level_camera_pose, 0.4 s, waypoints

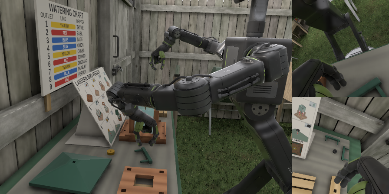R 81 178 1338, 10 97 -23, -92 18 35, 26, tips 15 26 125, 24 67 125, 6 67 125, -10 40 66, -21 39 60. L 15 392 786, 0 100 0, -96 0 -29, 28, tips 15 -26 124, 24 -68 126, 6 -69 126, -10 -40 66, -22 -39 60. Base. Camera 1271, 1 26 97, 100 -4 0
R520545585510597477408518535026t500500500i500500500m500500500r500500500l500500500 L504598446500600500404500471028t500500500i500500500m500500500r500500500l500500500 B500500500

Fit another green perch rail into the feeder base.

R520545585510597477408518535027r500500499 L504607446499600500404499471028m500499500r500500499
